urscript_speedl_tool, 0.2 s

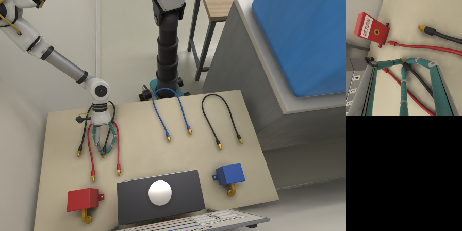R -281 841 184, -4 70 -71, 4 71 70, 15, tips 0 -14 200, 13 6 200, -13 6 200. Base. Camera 1716, 4 91 40, 100 -5 0

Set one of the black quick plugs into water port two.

speedl(in_tool([0.000, 0.000, 0.000, 0.00, 0.00, 0.00]), a=5)
rq_move(254)
set_thumb([0.000, 0.000, 0.000])
set_index([-0.005, -0.003, -0.001])
set_middle([0.006, -0.003, -0.002])
set_base([0.000, 0.000, 0.00])
